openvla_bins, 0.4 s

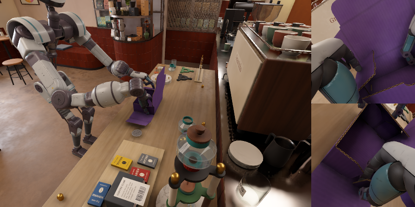R -56 58 1095, 15 90 41, 34 -43 84, 26, tips 18 51 151, 29 68 151, 2 126 150. L -64 -115 1242, 43 82 37, -88 29 38, 56, tips 20 -5 153, 21 -109 155, 8 -54 93. Base. Camera 693, 1 -82 -57

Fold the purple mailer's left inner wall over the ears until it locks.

128 128 128 128 128 128 23 128 128 128 128 128 128 128 128 128 132 146 132 169 111 166 86 128 124 128 128 132 128 128 128 126 128 128 128
